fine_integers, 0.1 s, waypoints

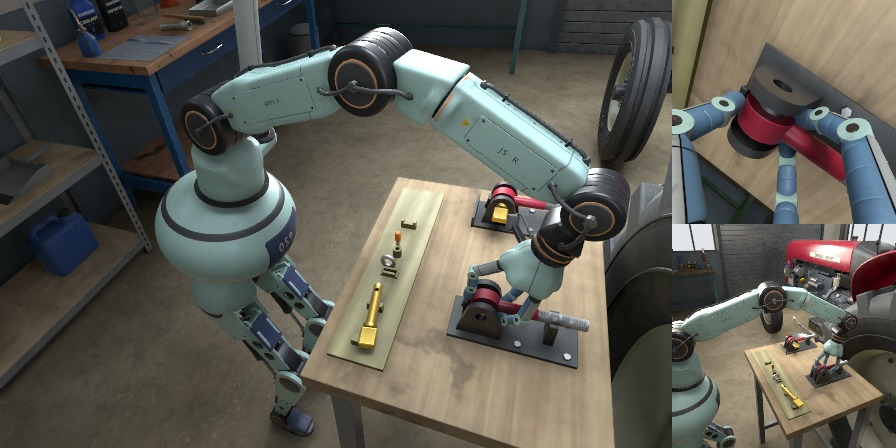R 547 -134 55, -35 -1 -94, 94 -1 -35, 39, tips 0 -47 146, 13 12 146, -13 12 145. Base. Camera 520 -659 671, -33 68 -65, 93 37 -9
54717,-13425,5519,-20424,-20188,3858,3869,0,-4715,14617,1312,1170,14581,-1272,1174,14530,0,0,0

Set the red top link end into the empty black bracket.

54912,-13449,5477,-20417,-20170,3862,7758,0,-6437,14617,4055,2417,14500,-3993,2429,14504,-17,-2,-1
